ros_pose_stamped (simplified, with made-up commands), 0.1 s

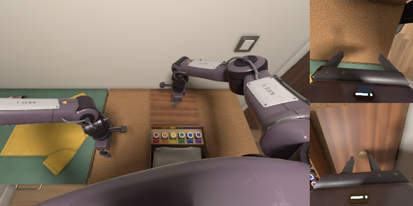R 568 -248 71, 0 1 -100, 98 -22 -1, 44. L 372 140 136, 0 0 -100, -97 23 0, 110. Base. Camera 126 -16 799, 53 -13 -84, -23 -97 0
right_pose: {position: {x: 0.5678, y: -0.2481, z: 0.0707}, orientation: {x: -0.780, y: -0.626, z: -0.002, w: 0.006}}
right_gripper: {position: 0.0442}
left_pose: {position: {x: 0.3716, y: 0.1398, z: 0.1365}, orientation: {x: 0.620, y: -0.784, z: 0.000, w: 0.002}}
left_gripper: {position: 0.1100}
base: {forward: 0.0000, left: 0.0000, turn_left: 0.000}

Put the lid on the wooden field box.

right_pose: {position: {x: 0.5728, y: -0.2484, z: 0.0608}, orientation: {x: -0.780, y: -0.625, z: -0.002, w: 0.000}}
left_pose: {position: {x: 0.3715, y: 0.1396, z: 0.1367}, orientation: {x: 0.620, y: -0.784, z: 0.000, w: 0.001}}
base: {forward: -0.0001, left: 0.0001, turn_left: 0.000}
